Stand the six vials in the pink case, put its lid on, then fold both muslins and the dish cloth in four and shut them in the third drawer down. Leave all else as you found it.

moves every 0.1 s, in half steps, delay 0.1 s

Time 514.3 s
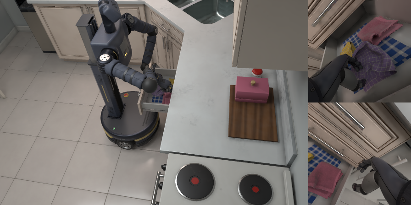C550 R488874590507600498597493478044t515517625i524576626m506576625r490540566l478540559e466789526 L468928655497600501402497522031t515477624i524430625m506430625r490460566l479461560e466835724

hold
L500502500
L500502500
L498504500
hold
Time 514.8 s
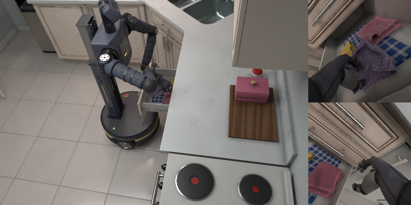C550 R488874590507600498597493478044t515517625i524577626m506576625r490540566l478540559e466789526 L468929655497600501402497522031t515477624i524430625m506430625r490460566l479461560e466836724

L500502500
L500504500
hold
hold
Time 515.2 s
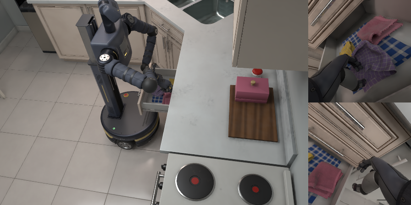C550 R488874590507600498597493478044t515517625i524576626m506576625r490540566l478540559e466789526 L468929655498600501402498521031t515477624i524431625m506431625r490460566l479461560e466836724

L500500500m500499501
Li500499501
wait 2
Lm500498500
hold
Lt500495500i500506500m500505500
L502500500501500504500m500504500
L504500499501502506500i500507499m500505500
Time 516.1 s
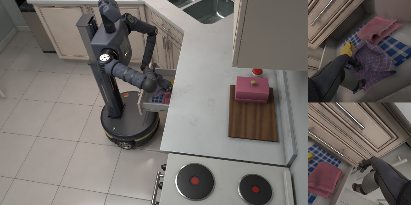C550 R488874590507600498597493478044t515517625i524576626m506576625r490540566l478540559e466789526 L468929655498600501402498522029t515476624i524432626m506431625r490460566l479461560e466836724

L506500499501502506500t500496500i500507499m500505500
L508500499t500496500i500506500
L508500499502500502500t500496500i500505500m500505500
L506502499502500502500t500496500i500505500m500505500
